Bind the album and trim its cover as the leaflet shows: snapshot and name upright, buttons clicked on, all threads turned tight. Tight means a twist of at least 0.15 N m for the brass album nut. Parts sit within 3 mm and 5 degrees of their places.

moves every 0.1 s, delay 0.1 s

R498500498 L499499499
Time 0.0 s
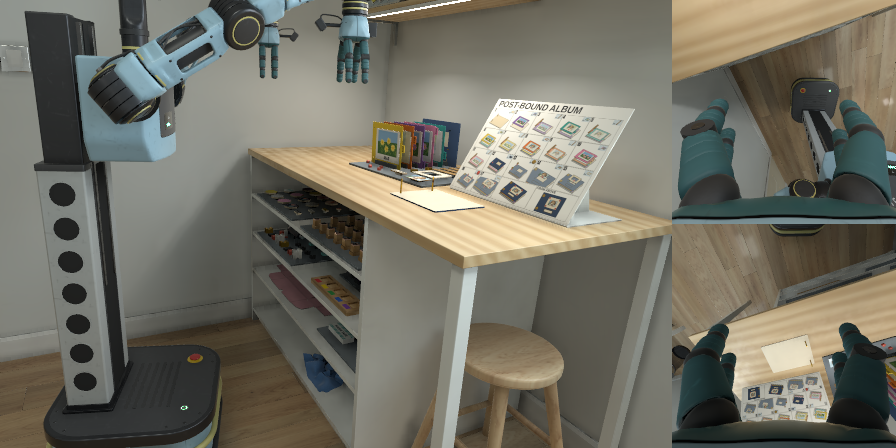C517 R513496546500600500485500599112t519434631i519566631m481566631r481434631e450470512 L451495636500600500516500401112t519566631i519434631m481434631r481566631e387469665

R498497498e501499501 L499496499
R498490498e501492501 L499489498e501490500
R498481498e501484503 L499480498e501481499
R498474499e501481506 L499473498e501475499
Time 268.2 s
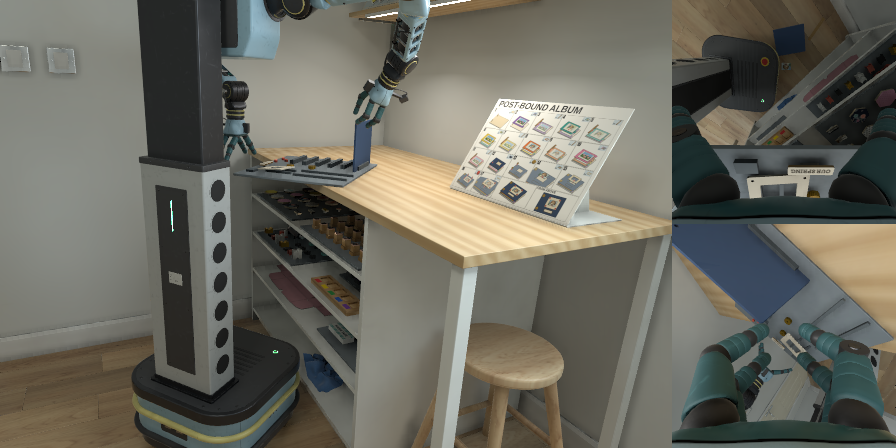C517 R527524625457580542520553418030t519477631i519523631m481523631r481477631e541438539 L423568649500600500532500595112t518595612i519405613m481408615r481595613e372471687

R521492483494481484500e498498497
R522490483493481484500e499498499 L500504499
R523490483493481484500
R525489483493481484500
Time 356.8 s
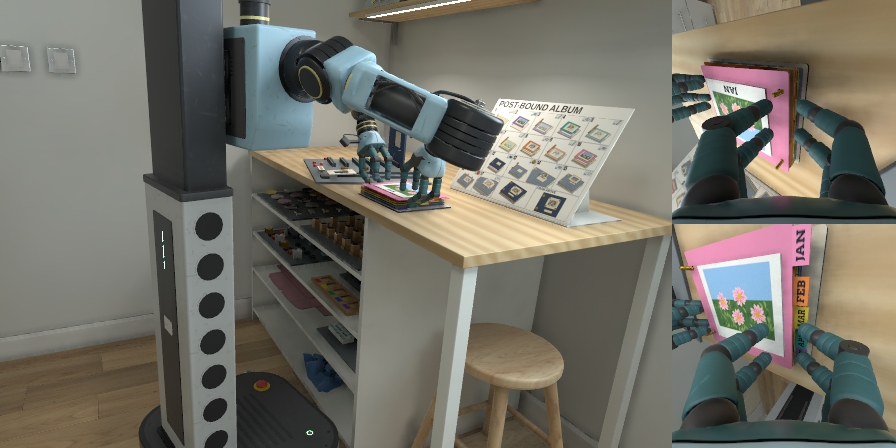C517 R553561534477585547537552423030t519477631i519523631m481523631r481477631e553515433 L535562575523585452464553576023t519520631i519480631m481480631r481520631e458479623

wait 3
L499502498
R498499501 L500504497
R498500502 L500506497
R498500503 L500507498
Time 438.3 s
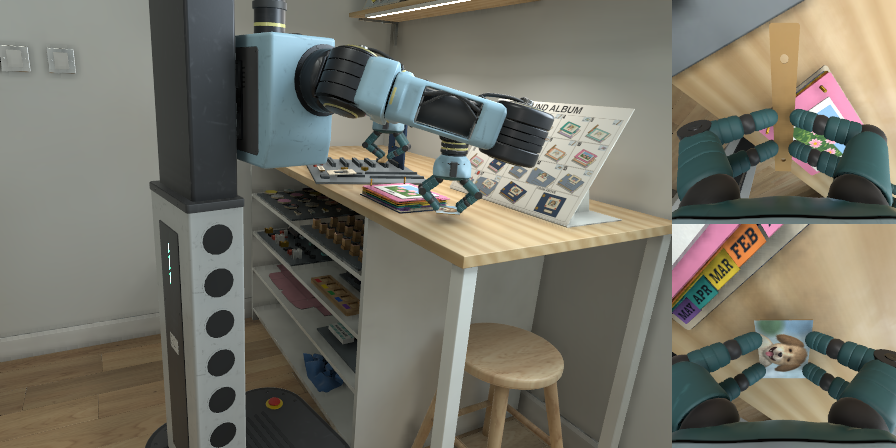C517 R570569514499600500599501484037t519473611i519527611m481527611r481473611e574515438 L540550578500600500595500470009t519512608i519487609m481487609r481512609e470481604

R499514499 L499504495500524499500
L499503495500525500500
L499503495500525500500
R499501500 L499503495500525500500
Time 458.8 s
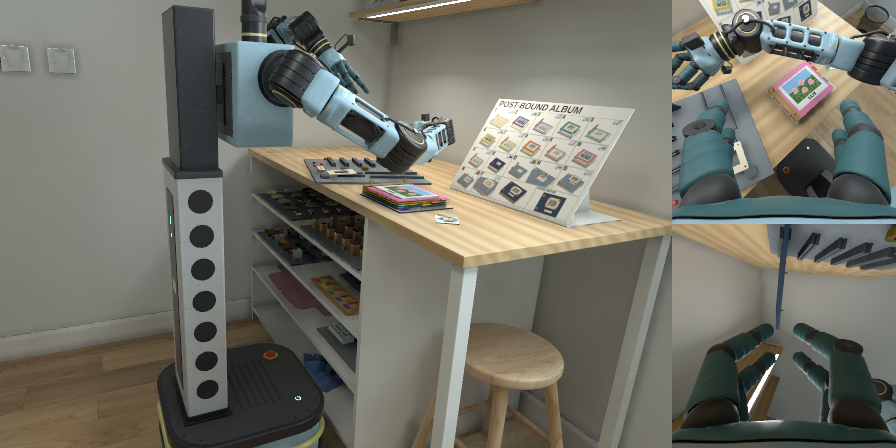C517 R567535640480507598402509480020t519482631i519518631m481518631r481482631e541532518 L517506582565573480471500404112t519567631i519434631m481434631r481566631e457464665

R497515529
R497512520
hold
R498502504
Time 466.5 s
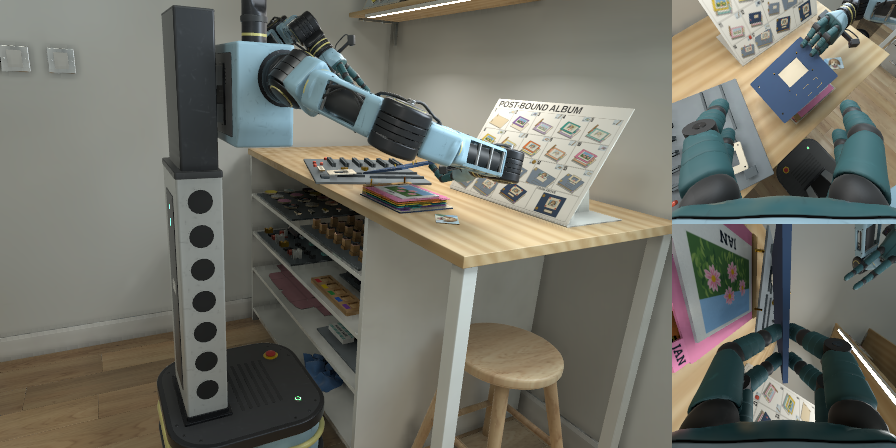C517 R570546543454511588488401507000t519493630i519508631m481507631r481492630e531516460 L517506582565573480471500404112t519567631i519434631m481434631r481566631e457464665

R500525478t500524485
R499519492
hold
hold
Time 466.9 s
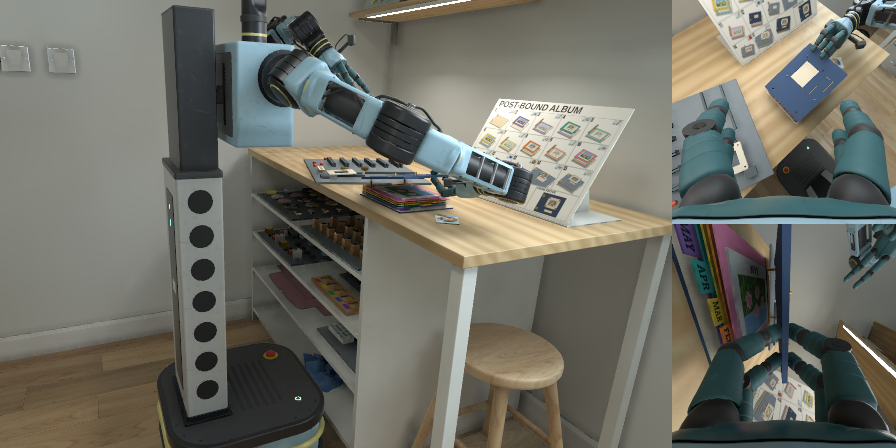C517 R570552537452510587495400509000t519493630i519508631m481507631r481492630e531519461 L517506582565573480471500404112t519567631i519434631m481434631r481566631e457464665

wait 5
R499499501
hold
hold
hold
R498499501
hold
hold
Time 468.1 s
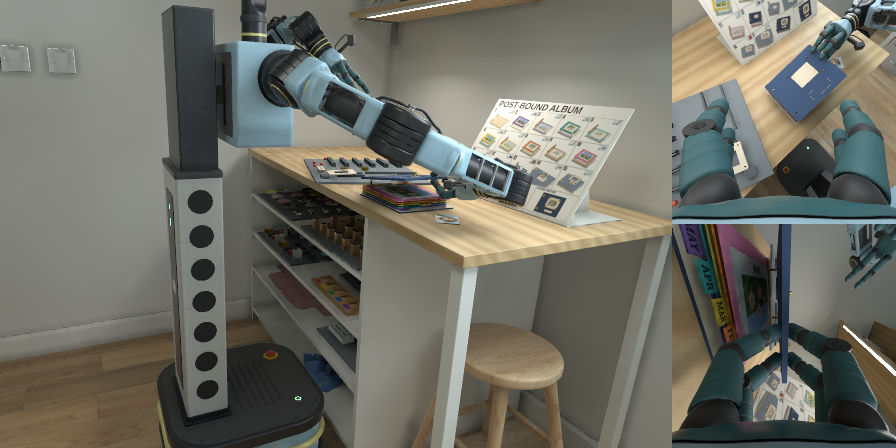C517 R570552538452510587495400509000t519493630i519508631m481507631r481492630e531519461 L517506582565573480471500404112t519567631i519434631m481434631r481566631e457464665

hold
R499500500
R498503499503500500500
R498506498505501501500
R497509497506501501500
R497510498505501501500t500524486i500460466m500460466r500539469
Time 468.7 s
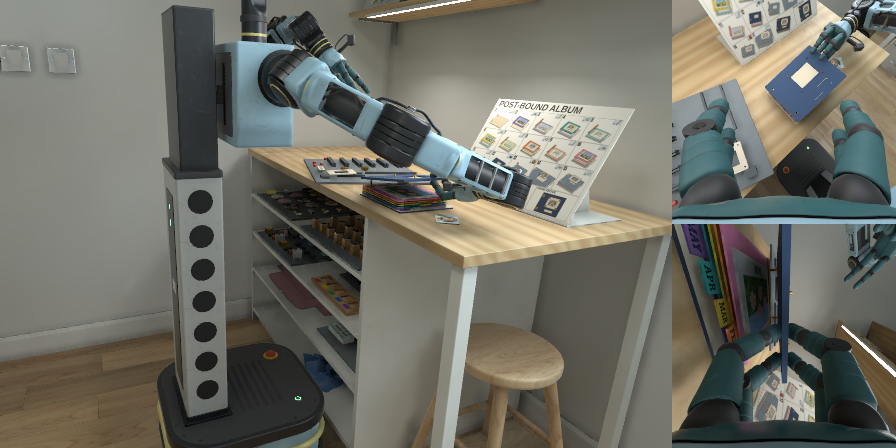C517 R570554537452507588496400505000t519493630i519508631m481507631r481492630e531520461 L517506582565573480471500404112t519567631i519434631m481434631r481566631e457464665

R498510499501500500500
R498509500498500499500
R498508501492500496500
R498506501487500493500
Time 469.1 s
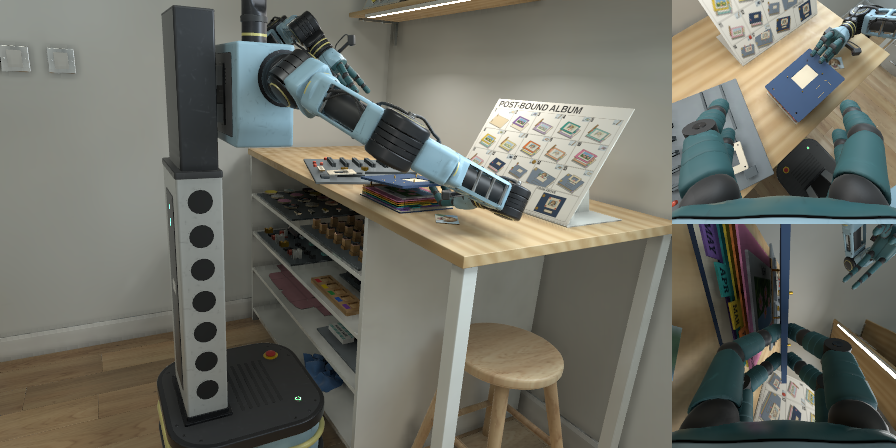C517 R570557537453505588496400504000t519493630i519508631m481507631r481492631e531522462 L517506582565573480471500404112t519567631i519434631m481434631r481566631e457464665

R499504501482500490500
R499502500479500489500
R499501500478500489500
R499500500479500489500
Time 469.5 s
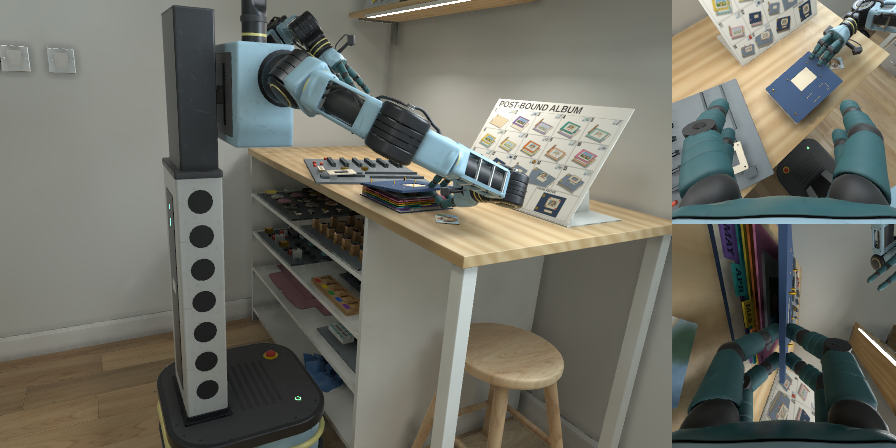C517 R570559537454523586488403520000t519492630i519507630m481506630r481491631e530518460 L517506582565573480471500404112t519567631i519434631m481434631r481566631e457464665

R499500500482500491500t500526484i500462469m500462468r500540468
R499500500486500493500
R499499500490500495500t500527483i500463471m500463470r500541467
hold
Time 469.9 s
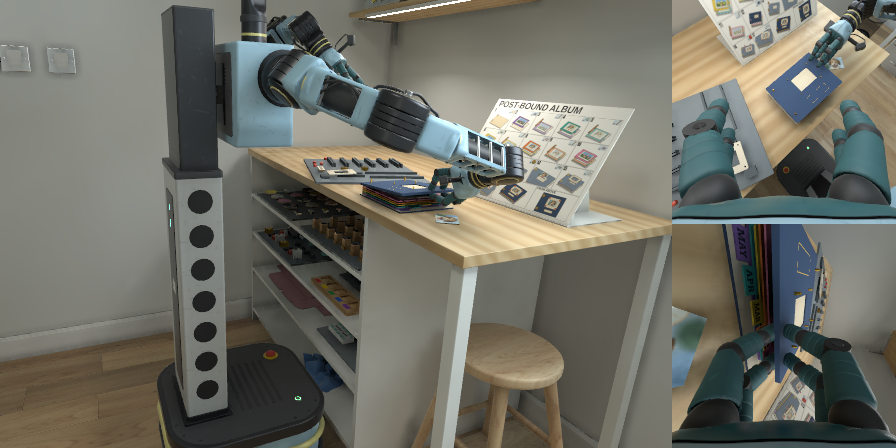C517 R569560537457545578478411540000t519490631i519506629m481505629r481490632e529512457 L517506582565573480471500404112t519567631i519434631m481434631r481566631e457464665

R500499500
Rt500528482i500464472m500464471r500542466
hold
hold
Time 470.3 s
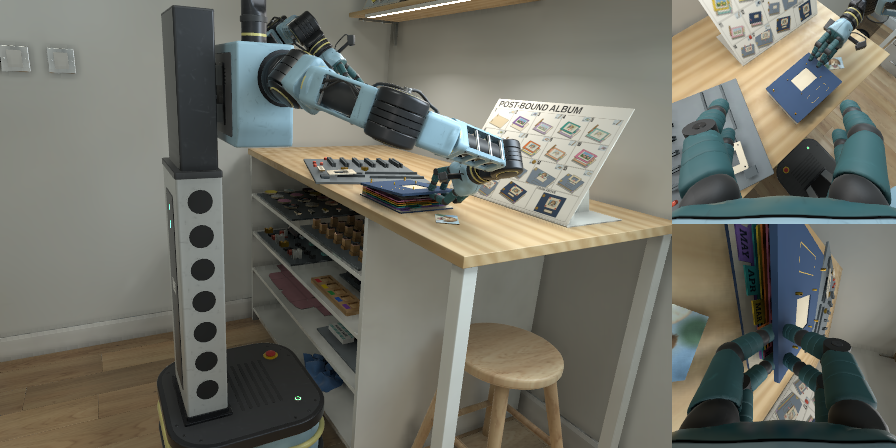C517 R570560537458548577477412543000t519490631i519505629m481505629r481490632e529512457 L517506582565573480471500404112t519567631i519434631m481434631r481566631e457464665

Rt500515492i500480488m500480488r500525486 L498505508502504502500t500488500i500511500m500512500r500488500
Rt500500501i500499500m500499500r500499500 L498511517505508504500i500512500
Rt500498500i500502500m500502500r500498500 L497518529508513507500t500489499i500510499m500511499r500489499
R500499499t500497499i500504500m500504500r500497499 L497524537510516509500t500490499i500509499m500510499r500489499
R503497491500500500500t500494498i500510500m500509500r500493498 L496527542511518510500t500488500i500510500m500511500r500488500
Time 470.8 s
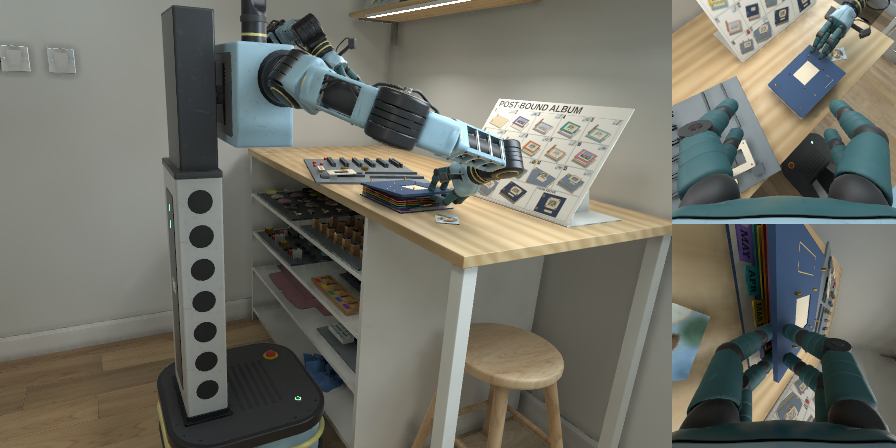C517 R570560537458549577477413543004t519486632i519507630m481507630r481486633e529512457 L517510587559578479462504407091t519553631i519446631m481446631r481554631e453470670

R507495482t500494499i500511501m500512501 L496529544512519511500t500487500i500511500m500512500r500487500
R512489473498500499500i500508501m500509501r500494499 L496530544512520511500t500487500i500511500m500512500r500487500
R513483470496500498500t500499500r500497499 L496530544513520511500t500488500i500511500m500511500r500488500
R510472477491500495500t500501500m500501501r500501500 L496530545513521511500t500488500i500511500m500512500r500488500
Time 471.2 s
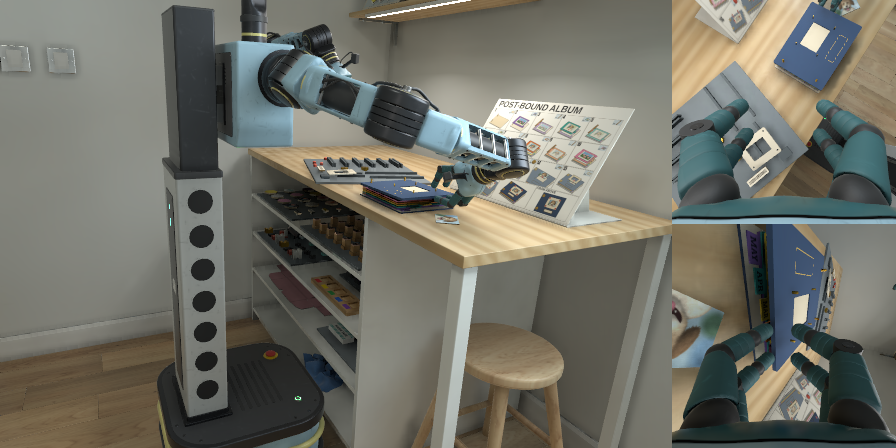C517 R573558531459550576477413544020t519480631i519517630m481517630r481480631e529510455 L516519601546586478443510418063t519537631i519458631m481459631r481539631e446479676

R506464486487500493500 L496529545513521511500t500493500i500512500m500512500r500488500e489513505
R502464494486500493500r500502500 L496529545513521511500t500495500i500511500m500510500r500495500
R500470497488500494500 L496529545513520511500t500496500i500505500m500505500r500495500
R499481499r500501500 L497530544513520511500t500499500r500499500
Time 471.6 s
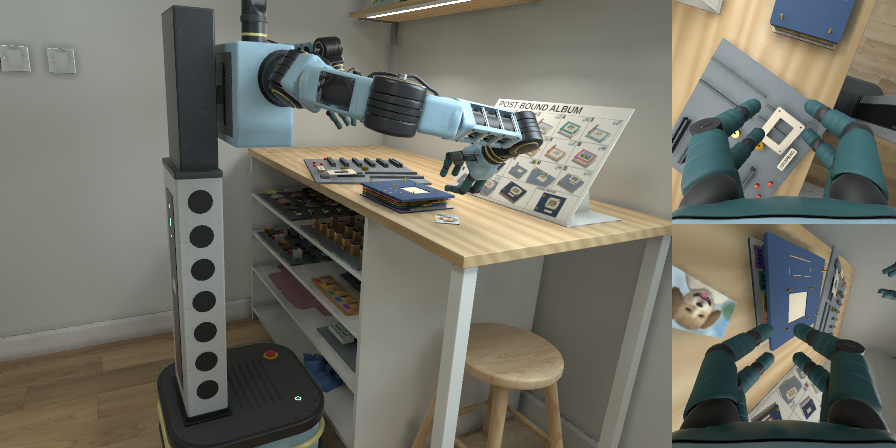C517 R575548526462562569471421555020t519482631i519518631m481518631r481481631e527505453 L515529616530594482425512436041t519528631i519471631m481472631r481528631e442484678

L497530544513520511500t500494499i500508498m500508498r500491498
L497530544513520511500t500499500i500502500m500501500r500499500
R499498500499500500500 L497530544514520511500t500495499i500508498m500507498r500493499
L497530544514520511500t500502501i500499501m500498501r500502501
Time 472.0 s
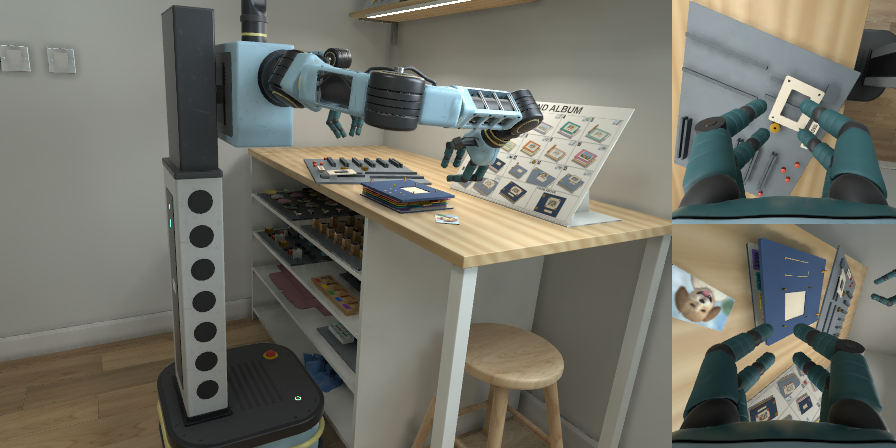C517 R575545526464566566470425558020t519482631i519518631m481518631r481482631e527505453 L514539630515598490411510455032t519524631i519475631m481476631r481524630e442487678

L496530544514520511500i500499500
L497534542513519510500m500497501e508504499
L497537538512518509500t500501500e509506499
L498538527509513506500i500499500
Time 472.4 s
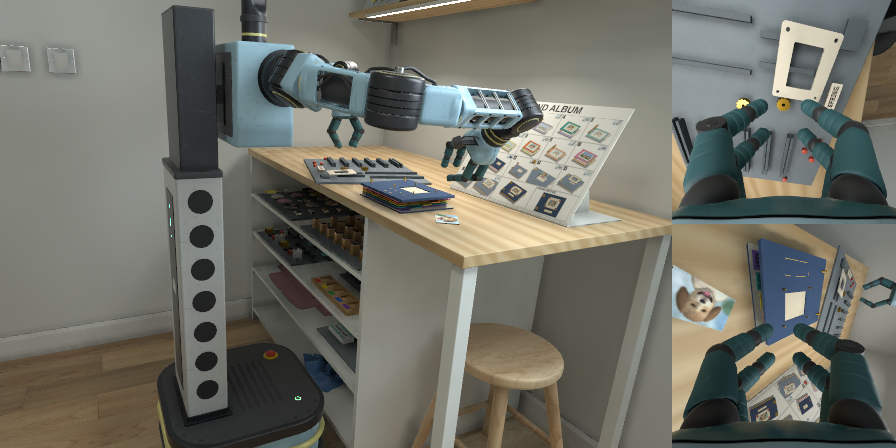C517 R575545526464566566470425559020t519482631i519518631m481518631r481482631e527505453 L513550644503600502403503477034t519525632i519475631m481475631r481525631e444490678

L498534515
L499524506503503501500
hold
hold
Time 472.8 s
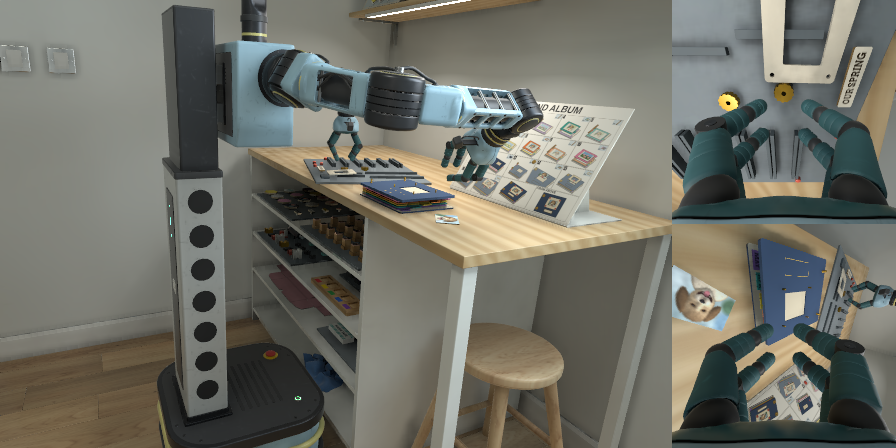C517 R575545526464566566470425559020t519482631i519518631m481518631r481482631e527505453 L513559650499600508401500486035t519526631i519475631m481475631r481525631e445492678

L499501500
hold
hold
L499505500
L499511499
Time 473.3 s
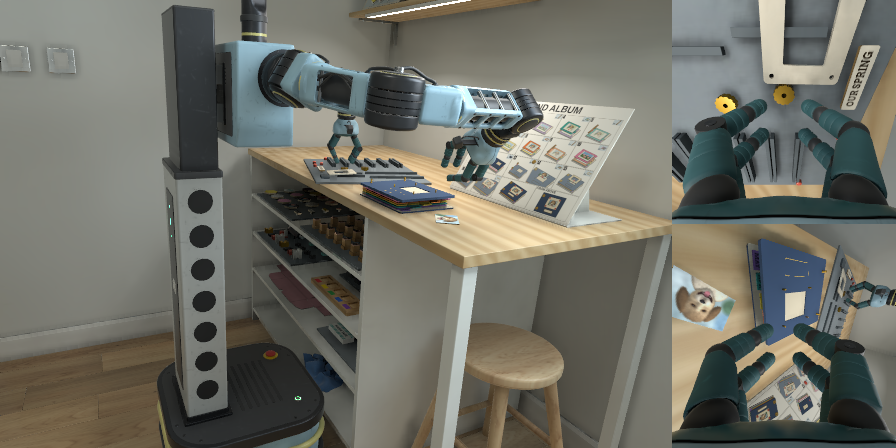C517 R575545526464566566470425559020t519482631i519518631m481518631r481482631e527505453 L513561650499600509401500486035t519526631i519475631m481475631r481525631e446492678

L500515499
L500515499
L499510499
hold
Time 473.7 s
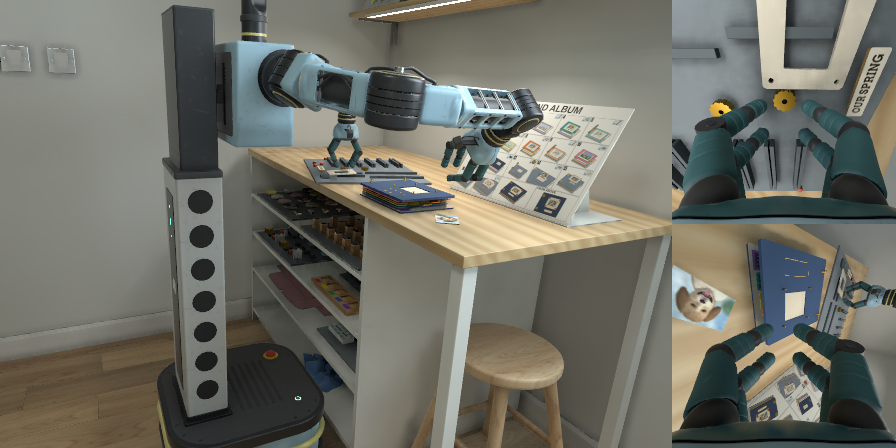C517 R575545526464566566470425559020t519482631i519518631m481518631r481482631e527505453 L513565649499600509401500486035t519526631i519475631m481475631r481525631e447494678

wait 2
L499500500
hold
Lt500493500i500505500m500506500r500494500
Lt500497500i500502500m500503500r500498500
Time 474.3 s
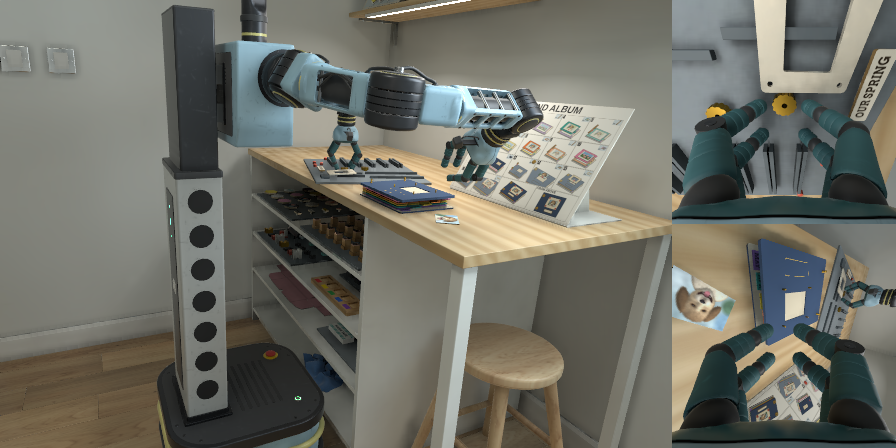C517 R575545526464566566470425559020t519482631i519518631m481518631r481482631e527505453 L513566649499600509401500486035t519526631i519475631m481475631r481525631e447494678

Lt500495499i500507499m500508498r500492498
Lt500494500i500504500m500506500r500495500
Lt500495500i500504500
Lt500498500i500504501m500504501r500497501
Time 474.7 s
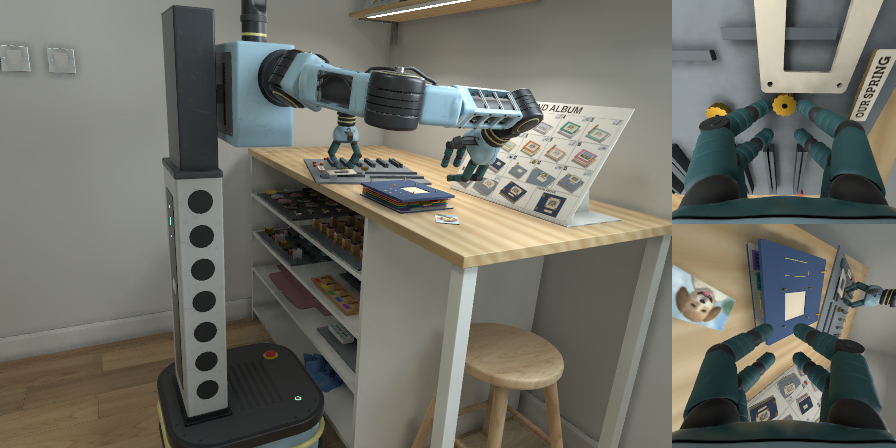C517 R575545526464566566470425559020t519482631i519518631m481518631r481482631e527505453 L513566649499600509401500486022t519519631i519480631m481482631r481518631e447494678

Lt500498500i500501500m500501500r500499500
Lt500495498i500507498m500506498r500494498
Lt500491496i500512495m500511495r500489495
Lt500489496i500515495m500512495r500487495
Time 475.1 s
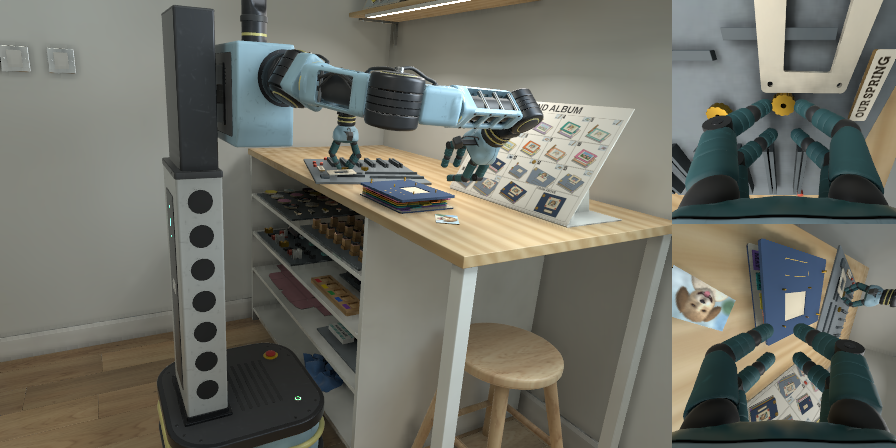C517 R575545526464566566470425559020t519482631i519518631m481518631r481482631e527505453 L513566649499600509401500486020t519517631i519481631m481489629r481512629e447494678

L499498500r500491496
L499486500i500516494m500505498
L500474499500499500500
L503466493500492500500
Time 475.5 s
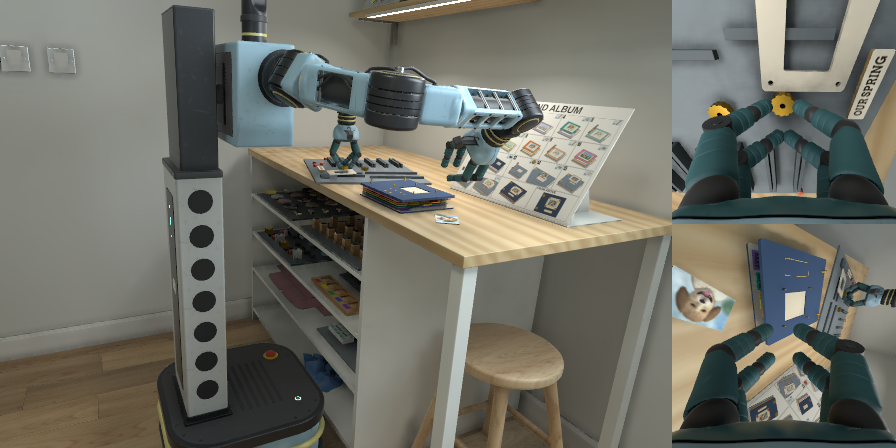C517 R575545526464566566470425559020t519482631i519518631m481518631r481482631e527505453 L513563649499600509401500486019t519516631i519481631m481494627r481507627e446493678

L507465486500485500500
L510473480500479500500
L512482476500476500500e526490491
L512490475500475501500e527490490
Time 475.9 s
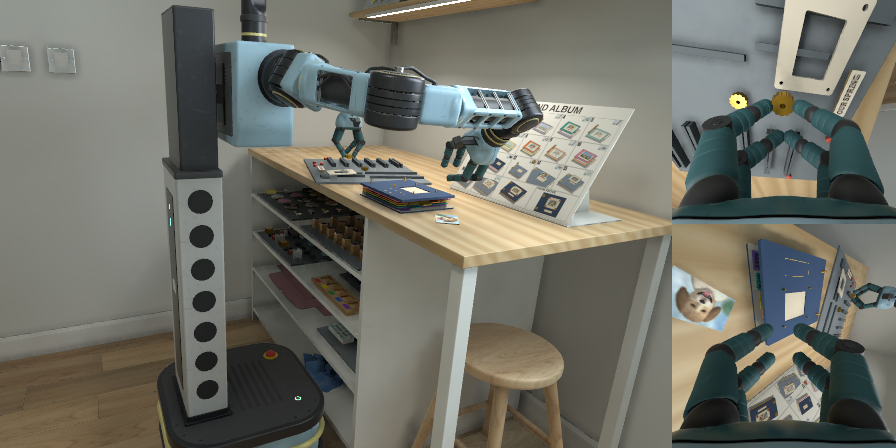C517 R575545526464566566470425559020t519482631i519518631m481518631r481482631e527505453 L516553644497600508406500467019t519516631i519481631m481494627r481507627e451490677

L513493475500474500500
L513495475500474500500
L513495475500474500500
L513496474500474500500
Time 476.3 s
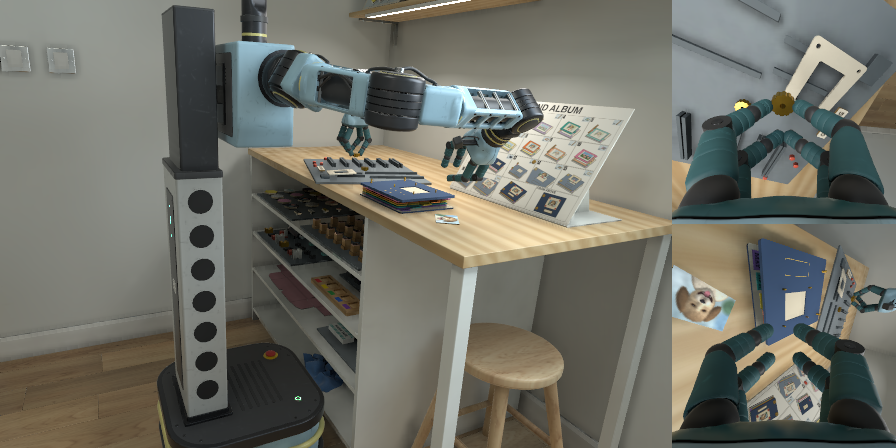C517 R575545526464566566470425559020t519482631i519518631m481518631r481482631e527505453 L520552637495600508417500444019t519516631i519481631m481494627r481507627e457488674

L513496475500474499500
L513496475500474499500
L512496475500474499500
L512496475500474500500
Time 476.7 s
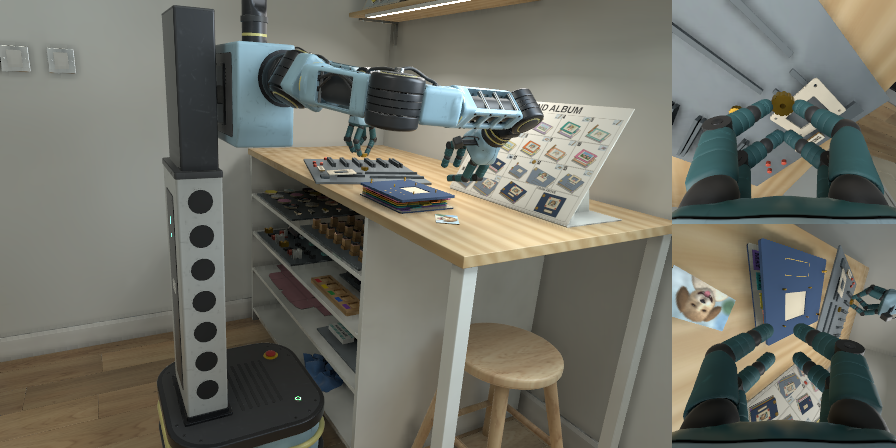C517 R575545526464566566470425559020t519482631i519518631m481518631r481482631e527505453 L524550628493600506437500423019t519516631i519481631m481494627r481507627e465487670

L512496475500474500500
L513496475499474499500
L513496475500475499500
L513496475500475499500
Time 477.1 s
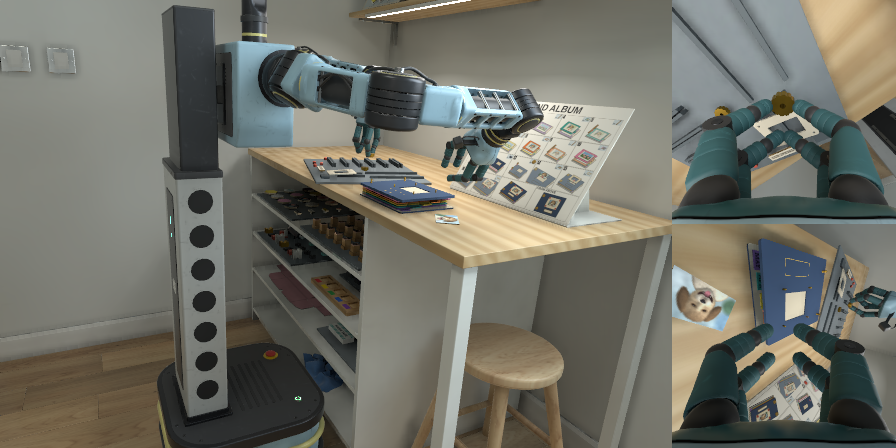C517 R575545526464566566470425559020t519482631i519518631m481518631r481482631e527505453 L529549620491600504462500408019t519516631i519481631m481494627r481507627e472486665

L513496475500474499500
L513496475500474499500e518494482
L512496475500474500500
L512496475500474500500
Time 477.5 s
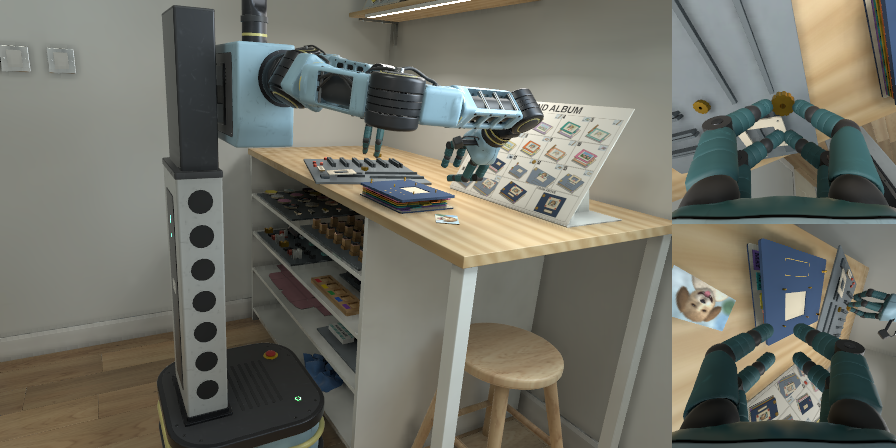C517 R575545526464566566470425559020t519482631i519518631m481518631r481482631e527505453 L533548612491600501490501401019t519516631i519481631m481494627r481507627e478485660

L512496475499474499500
L512496475500474499500
L512496475500474499500
L512496475500474499500
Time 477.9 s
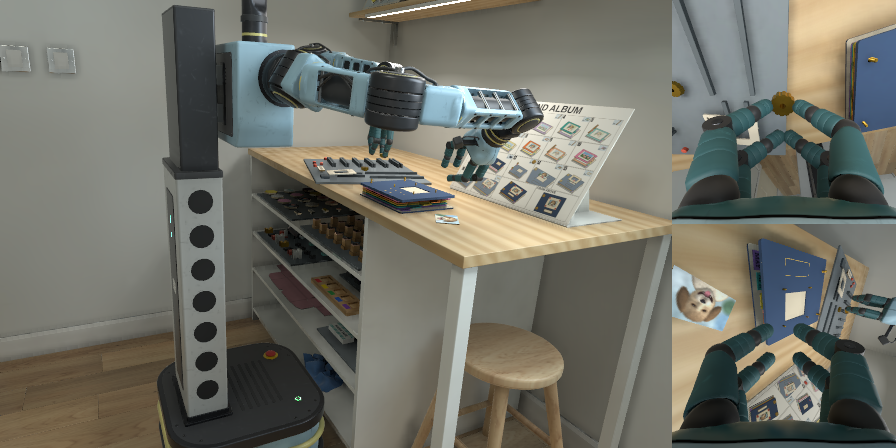C517 R575545526464566566470425559020t519482631i519518631m481518631r481482631e527505453 L538547603491600499522501402019t519516631i519481631m481494627r481507627e484484652

L513496475500474499500
L513496475500474499500
L512496475499474500500
L512496475499474500500
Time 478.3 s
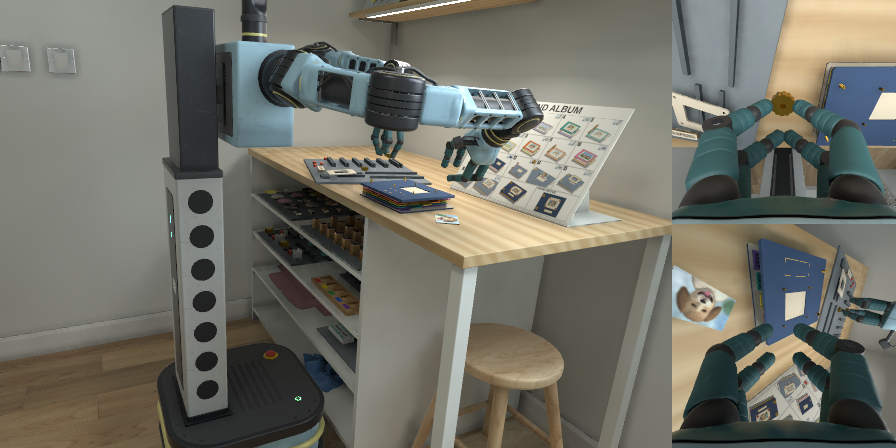C517 R575545526464566566470425559020t519482631i519518631m481518631r481482631e527505453 L543546594492600496549500413019t519516631i519481631m481494627r481507627e489483646

L512496476500475500500
L512496476500474499500
L512496475500474499500
L513496475500474499500
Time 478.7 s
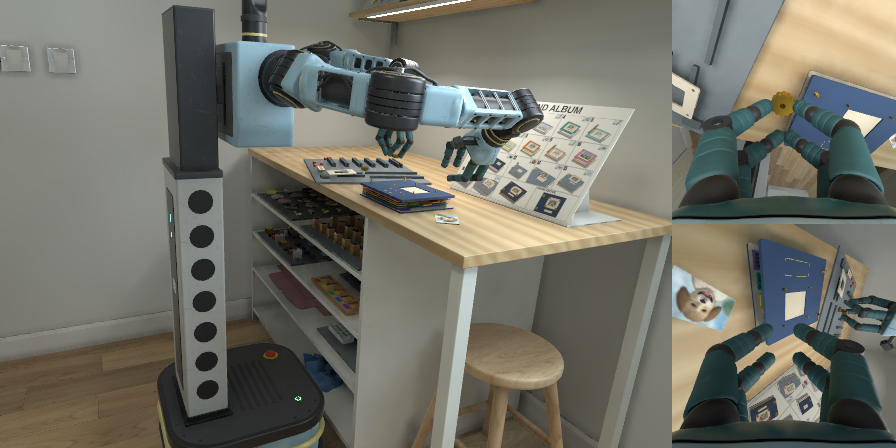C517 R575545526464566566470425559020t519482631i519518631m481518631r481482631e527505453 L547545586493600494572501431019t519516631i519481631m481494627r481507627e492483639

L513496475500474499500
L512498475500475499500
L511501477500476499500
L508510482500482500500
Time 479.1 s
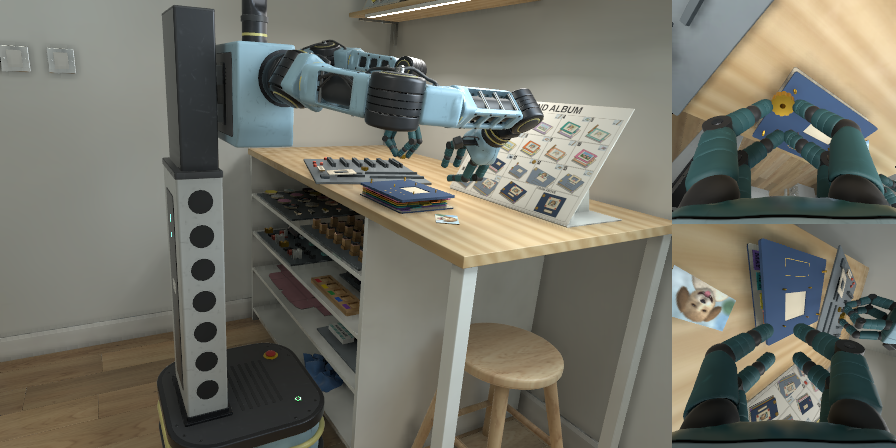C517 R575545526464566566470425559020t519482631i519518631m481518631r481482631e527505453 L551544578496600493588500453019t519516631i519481631m481494627r481507627e495483632

L504517489500488500500
L501516495
hold
Lt500492498i500517494
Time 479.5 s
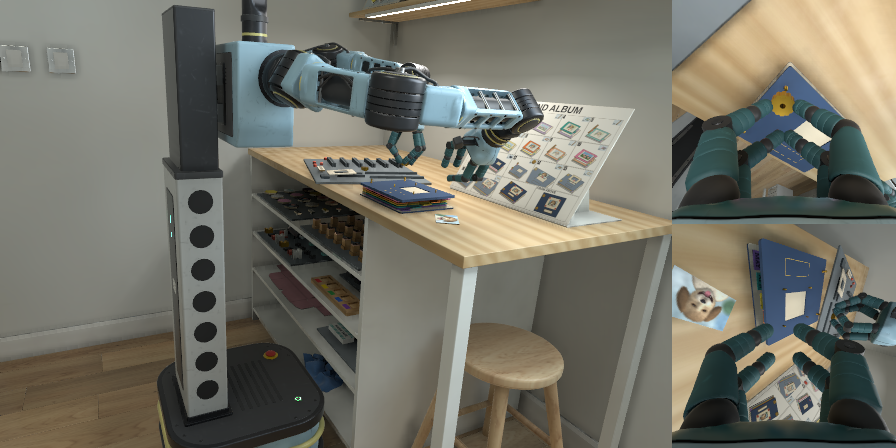C517 R575545526464566566470425559020t519482631i519518631m481518631r481482631e527505453 L553549575496600492593501463019t519516631i519481631m481494627r481507627e496485629

hold
L499500500
hold
L499499500500499499500
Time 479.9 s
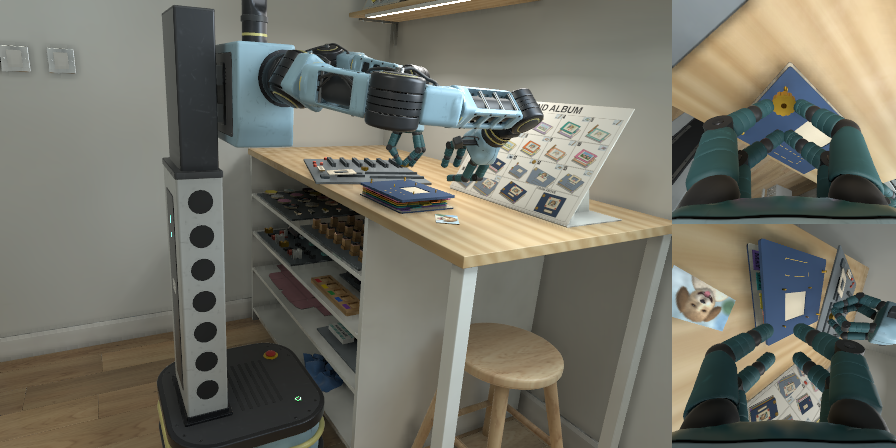C517 R575545526464566566470425559020t519482631i519518631m481518631r481482631e527505453 L553549575496600492593500463019t519517631i519482631m481494627r481507627e496485629

L500499500500495499500t500490497i500515494
L500499501500490500500
L501499501500484500500
L502499501500480500500
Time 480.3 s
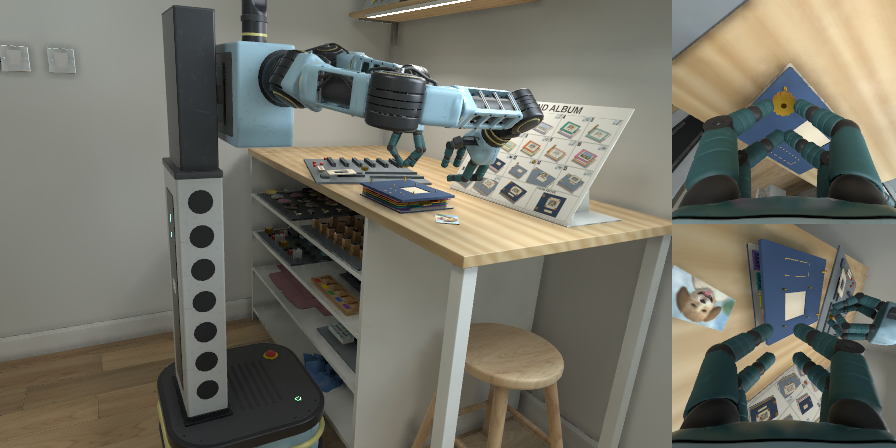C517 R575545526464566566470425559020t519482631i519518631m481518631r481482631e527505453 L553549575497600492596500471019t519517631i519482631m481494627r481507627e496485629

L503499501500477500500
L503499500499475500500
L503499500499474499500
L503499500500474499500
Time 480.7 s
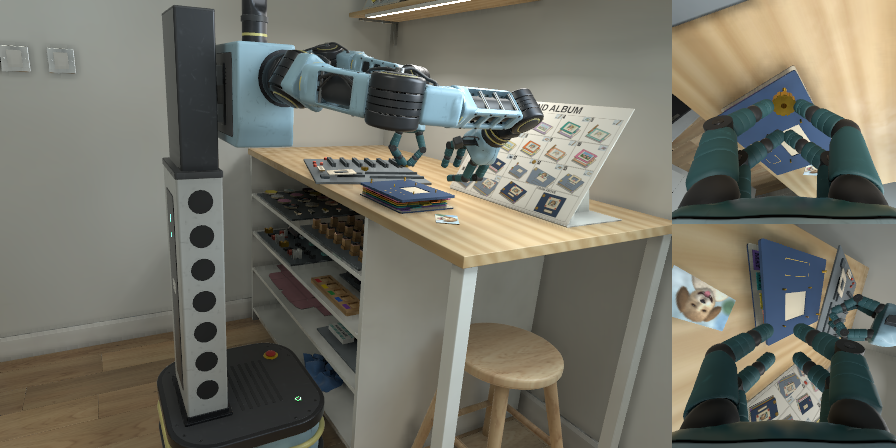C517 R575545526464566566470425559020t519482631i519518631m481518631r481482631e527505453 L555549575500600491600500498019t519517631i519482631m481494627r481507627e496484629

L503499501500474500500
L503499500500475500500e500495495
L502499500500479500500
L501499500500484500500
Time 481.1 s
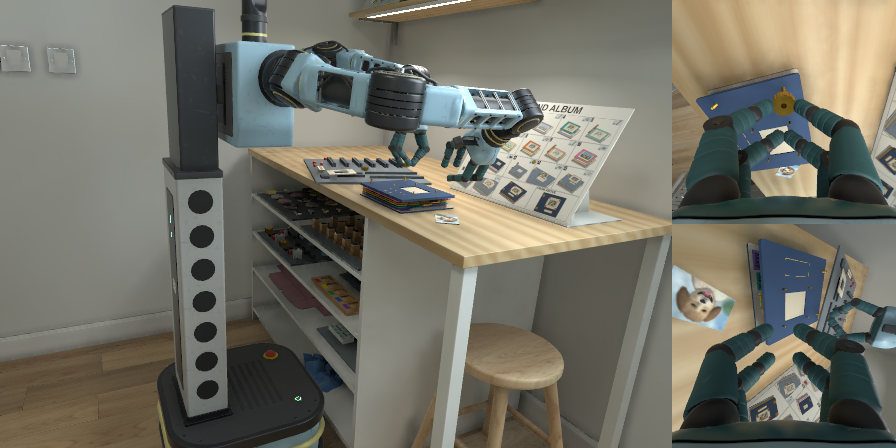C517 R575545526464566566470425559020t519482631i519518631m481518631r481482631e527505453 L556549575502600491597500525019t519517631i519482631m481494627r481507627e496483628

L500500500500490500500
hold
hold
hold
